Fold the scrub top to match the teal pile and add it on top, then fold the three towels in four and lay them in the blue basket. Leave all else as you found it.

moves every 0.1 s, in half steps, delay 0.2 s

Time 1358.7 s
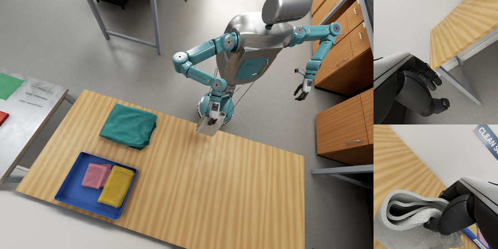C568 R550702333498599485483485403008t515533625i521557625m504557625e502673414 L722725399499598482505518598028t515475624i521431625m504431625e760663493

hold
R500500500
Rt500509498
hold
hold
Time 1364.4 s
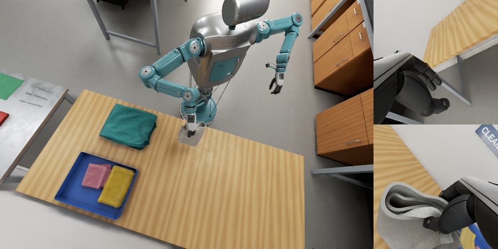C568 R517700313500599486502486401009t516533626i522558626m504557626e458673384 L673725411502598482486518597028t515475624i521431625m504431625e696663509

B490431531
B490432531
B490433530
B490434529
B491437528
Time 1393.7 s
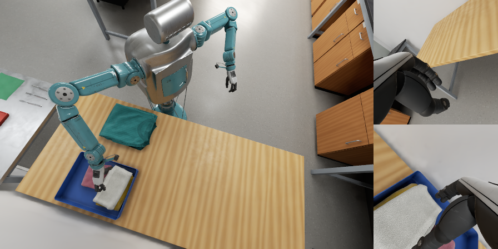C568 R403730253499600497483497401096t515487623i521604625m504606626e384637329 L593725409507598484458518589028t515475624i521431625m504431625e581663510

R509476552503494500500
R509478552503494500500
R508480553503494500500
R509482554503492500500
R511484556503494500500
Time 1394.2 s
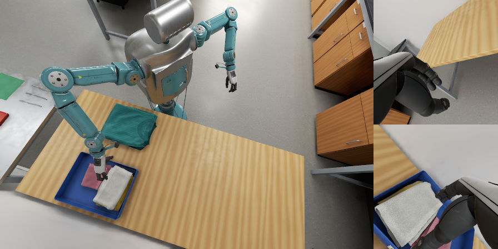C568 R405723267500600498489498401096t515487623i521604625m504606626e383626338 L593725409507598484458518589028t515475624i521431625m504431625e581663510

R511488553503494500500
R508492543
R506496532502496501500
R502498517
R501500506
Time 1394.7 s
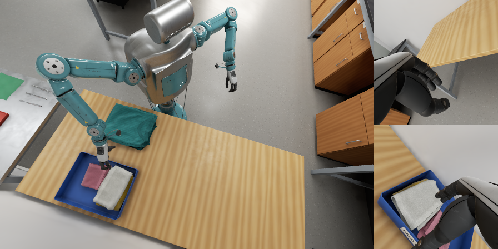C568 R407720281500600500494500400096t515487623i521604625m504606626e381620347 L593725409507598484458518589028t515475624i521431625m504431625e581663510

hold
hold
R514500501498498499500 Lt500504500i500496500m500496500
R532498504498494499500 Lt500509500i500491500m500491500
R550498507498488499500 L501500498t500515500i500486500m500486500
R561500508496486499500 L502502497t500518500i500483500m500483500
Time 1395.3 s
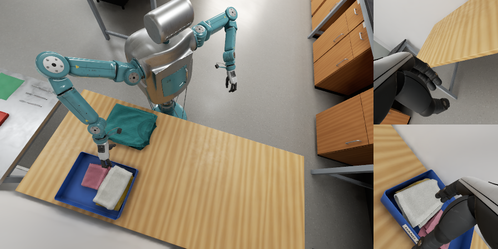C568 R409720282500600500495500400096t515487623i521604625m504606626e380620349 L593725409507598484458518589029t515475624i521431625m504431625e581663510

R568498508496484499500 Lt500519500i500482500m500482500
R570498507497484498500e502516477 Lt501515501i500485501m500482500
R568498508497484498500e503518475 L503500500t501514500i500485500m500482500
R568498508495486496500e502524474 L504502498t500512499m500487500
R568498508494486498500 Lt500509498i500493498
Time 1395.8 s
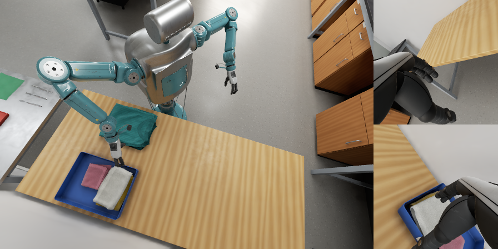C568 R425719284501600497508497400096t515487623i521604625m504606626e380624345 L593725409507598484458518589077t515499624i521407625m504407625e582663509

R568500508496484499500 Li500496499
R568500508497484498500 L501500498
R568498508497484498500 L502500497
R568498508496484499500
R568498508496484499500 L501502498
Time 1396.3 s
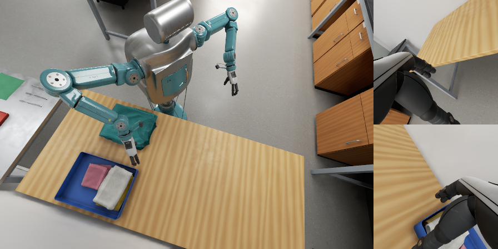C568 R444719286503600493522492403096t515487623i521604625m504606626e380632337 L594725409507598484458518589096t515512623i521394624m504394625e582663509

R568498508497484498500 L501502498
R568500508495484496500 L501502498
R570500507494486498500 L501500498
R567498507496486499500 L501500498
R565498506497486498500 L501500498
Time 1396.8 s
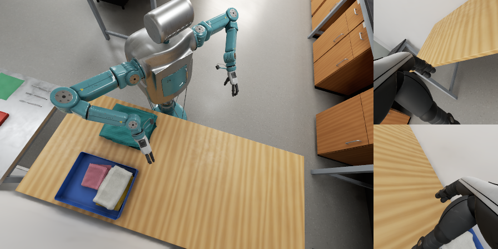C568 R463718288506599490536488408096t515487623i521604625m504606626e382650327 L594725408507598484458518589096t516512623i521394624m504394625e583664508

R568498508495484496500 L501502498
R570500510494484498500 L503502500
R570498510496484499500 L503502500
R570498510496484499500 L501500498
R570498510497484498500 L502500497
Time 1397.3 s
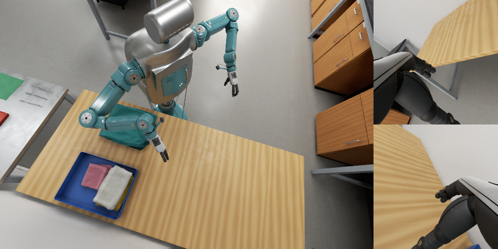C568 R481718290509599487549484414096t515487623i521604625m504606626e392687322 L595726408507598484458518589096t516512623i521394624m504394625e583664508

R568498508497484498500
R567498507495486496500 L501502498
R552500507495488496500
R536500505498492499500
R520498503498496499500 L500500500
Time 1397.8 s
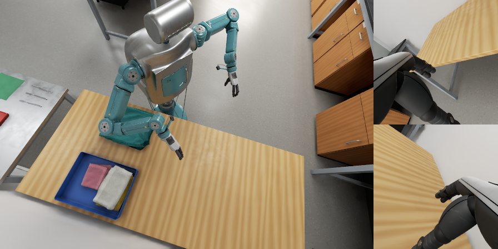C568 R500717292512598485560480423096t515487623i521604625m504606626e410699318 L595726407507598484458518589096t516512623i521394624m504394625e584664507

hold
hold
R498500499500500500500
hold
R500500500
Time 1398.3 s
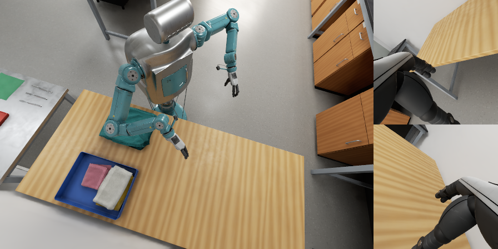C568 R505717293514598484563479425096t515487623i521604625m504606626e414701317 L595726407507598484458518589096t516512623i521394624m504394625e584664507

hold
hold
hold
hold
hold
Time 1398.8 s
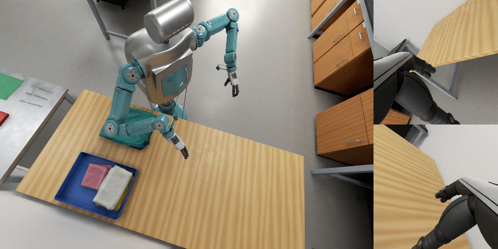C568 R505717293514598484563479425096t515487623i521604625m504606626e414701317 L595726407507598484458518589096t516512623i521394624m504394625e584664507

hold
hold
hold
hold
hold
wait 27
done
